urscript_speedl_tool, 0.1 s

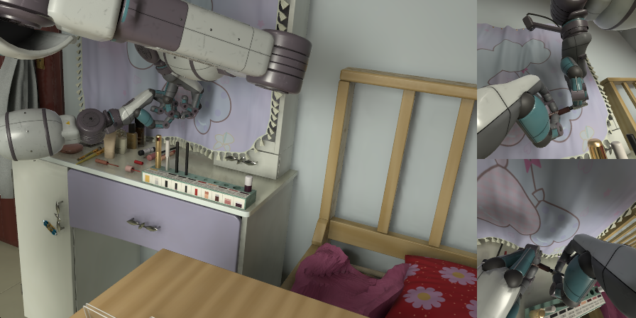R -142 372 1398, -10 99 5, 86 6 50, 0, tips 25 44 133, 28 70 135, 9 56 78. L -167 377 1455, 89 36 29, -23 89 -40, 0, tips 25 -45 133, 27 -70 135, 8 -56 79. Base. Camera 551, 3 33 94, 100 -8 0

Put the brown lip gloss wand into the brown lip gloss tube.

speedl(in_tool([0.005, -0.002, 0.001, -0.01, -0.07, 0.09]), a=5) # right
rq_move(255) # right
set_thumb([0.000, 0.000, 0.000]) # right
set_index([0.000, 0.000, 0.000]) # right
set_middle([0.000, 0.000, 0.000]) # right
speedl(in_tool([0.000, 0.000, 0.000, 0.00, 0.00, 0.00]), a=5) # left
rq_move(254) # left
set_thumb([0.000, 0.000, 0.000]) # left
set_index([0.000, 0.000, 0.000]) # left
set_middle([0.000, 0.000, 0.000]) # left
set_base([0.000, 0.000, 0.00])
